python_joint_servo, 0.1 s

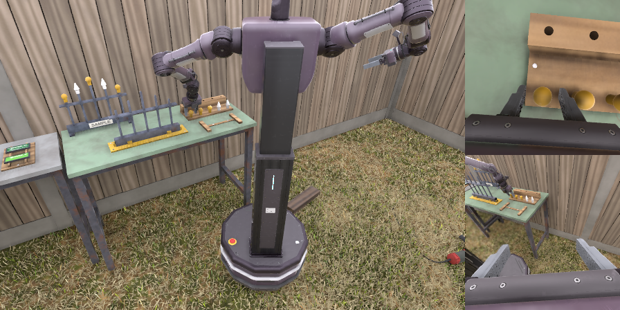R joints 46 136 -82 107 -8 78 -126, 265 -485 1184, 45 74 -50, 86 -52 0, 110. L joints 22 69 -52 89 -42 -31 -60, 459 451 821, 31 18 -93, 51 -86 0, 54. Torso joints 828. Base. Camera -1188 164 1615, 83 1 -56, 1 -100 0
right.servo_j([0.798, 2.378, -1.435, 1.864, -0.135, 1.356, -2.208])
right.gripper.move(0.110)
left.servo_j([0.383, 1.202, -0.905, 1.558, -0.735, -0.540, -1.051])
left.gripper.move(0.054)
torso.move(0.828)
base.move(0.000, 0.000, 0.000)

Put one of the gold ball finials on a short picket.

left.servo_j([0.383, 1.203, -0.905, 1.560, -0.737, -0.540, -1.049])
left.gripper.move(0.014)
